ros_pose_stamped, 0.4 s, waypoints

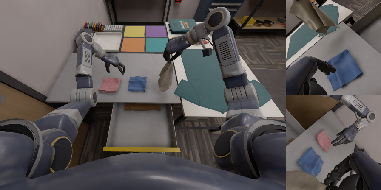R 539 -147 1063, 26 0 -97, 0 100 0, 0, tips 14 38 125, 25 49 125, 9 52 126, -10 43 56, -22 42 51. L 582 190 921, 0 0 -100, 2 100 0, 85, tips 15 2 125, 24 -97 127, 6 -100 125, -10 -40 67, -21 -39 59. Base. Head 0 60. Camera 101 0 1436, 50 0 -87, 0 -100 0
right_pose: {position: {x: 0.5391, y: -0.1474, z: 1.0632}, orientation: {x: 0.000, y: 0.991, z: 0.001, w: 0.130}}
right_gripper: {position: 0.0000}
right_thumb: {thumb_x: 0.0141, thumb_y: 0.0380, thumb_z: 0.1253}
right_index: {index_x: 0.0248, index_y: 0.0494, index_z: 0.1252}
right_middle: {middle_x: 0.0090, middle_y: 0.0523, middle_z: 0.1255}
right_ring: {ring_x: -0.0098, ring_y: 0.0431, ring_z: 0.0557}
right_little: {little_x: -0.0219, little_y: 0.0418, little_z: 0.0506}
left_pose: {position: {x: 0.5821, y: 0.1898, z: 0.9214}, orientation: {x: -0.008, y: -1.000, z: -0.001, w: 0.000}}
left_gripper: {position: 0.0852}
left_thumb: {thumb_x: 0.0151, thumb_y: 0.0021, thumb_z: 0.1247}
left_index: {index_x: 0.0236, index_y: -0.0966, index_z: 0.1270}
left_middle: {middle_x: 0.0064, middle_y: -0.0996, middle_z: 0.1253}
left_ring: {ring_x: -0.0095, ring_y: -0.0396, ring_z: 0.0666}
left_little: {little_x: -0.0212, little_y: -0.0389, little_z: 0.0593}
base: {forward: 0.0000, left: 0.0000, turn_left: 0.000}
head: {pan: 0.002, tilt: 1.048}

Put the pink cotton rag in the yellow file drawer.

right_pose: {position: {x: 0.5391, y: -0.1473, z: 1.0632}, orientation: {x: 0.000, y: 0.991, z: 0.001, w: 0.130}}
right_thumb: {thumb_x: 0.0180, thumb_y: 0.0675, thumb_z: 0.1125}
right_index: {index_x: 0.0202, index_y: 0.0376, index_z: 0.1198}
right_middle: {middle_x: 0.0054, middle_y: 0.0397, middle_z: 0.1186}
right_ring: {ring_x: -0.0099, ring_y: 0.0434, ring_z: 0.0556}
right_little: {little_x: -0.0216, little_y: 0.0418, little_z: 0.0505}
left_pose: {position: {x: 0.5827, y: 0.1980, z: 0.8912}, orientation: {x: -0.004, y: -1.000, z: -0.001, w: 0.002}}
left_gripper: {position: 0.0552}
left_thumb: {thumb_x: 0.0151, thumb_y: -0.0116, thumb_z: 0.1248}
left_index: {index_x: 0.0236, index_y: -0.0828, index_z: 0.1251}
left_middle: {middle_x: 0.0064, middle_y: -0.0799, middle_z: 0.1253}
left_ring: {ring_x: -0.0096, ring_y: -0.0397, ring_z: 0.0665}
left_little: {little_x: -0.0211, little_y: -0.0389, little_z: 0.0592}
head: {pan: 0.004, tilt: 1.047}
